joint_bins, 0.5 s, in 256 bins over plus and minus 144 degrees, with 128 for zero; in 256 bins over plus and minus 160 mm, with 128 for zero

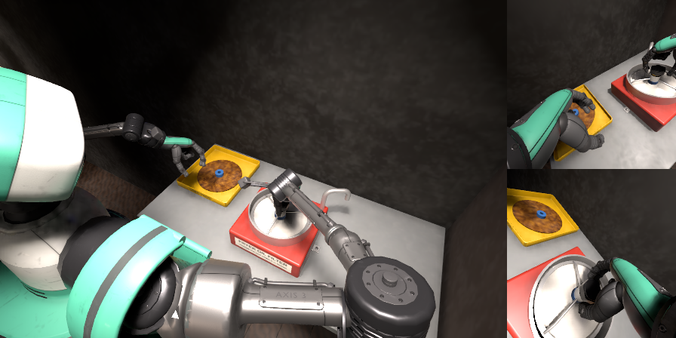R joints 114 72 -127 124 58 -45 47, 450 -222 156, 0 -2 -100, 95 32 -1, 55, tips 15 12 124, 24 82 125, 6 82 126, -10 41 66, -22 39 58. L joints 55 63 -59 129 61 -56 58, 417 81 206, -11 -40 -91, -97 25 0, 51, tips 15 -14 125, 23 -80 126, 7 -80 125, -10 -40 66, -21 -39 60. Torso joints 324. Base. Camera -40 -416 804, 63 37 -69, 48 -87 -2

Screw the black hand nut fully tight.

124 127 132 116 171 130 61 145 128 128 128 128 128 128 128 128 128 128 127 128 128 128 128 128 128 128 128 128 128 128 137 128 128 128 128 128 128 128 128 128 128 128 128 128 128 128 128 128 128 128
